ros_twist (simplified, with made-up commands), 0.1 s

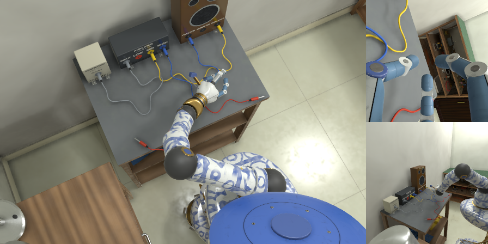R 525 -43 104, 50 -80 -33, -65 -60 47, 27, tips 0 -22 147, 19 11 147, -18 11 147. Base. Camera -1 332 1570, 27 -11 -96, -36 -93 0

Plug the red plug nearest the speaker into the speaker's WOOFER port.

twist: {linear: {x: -0.128, y: -0.108, z: -0.037}, angular: {x: 0.12, y: 0.12, z: -0.61}}
gripper: {position: 0.026}
thumb: {thumb_x: 0.000, thumb_y: 0.000, thumb_z: 0.000}
index: {index_x: 0.000, index_y: 0.000, index_z: 0.000}
middle: {middle_x: 0.000, middle_y: 0.000, middle_z: 0.000}
cmd_vel: {linear: {x: 0.000, y: 0.000}, angular: {z: 0.00}}
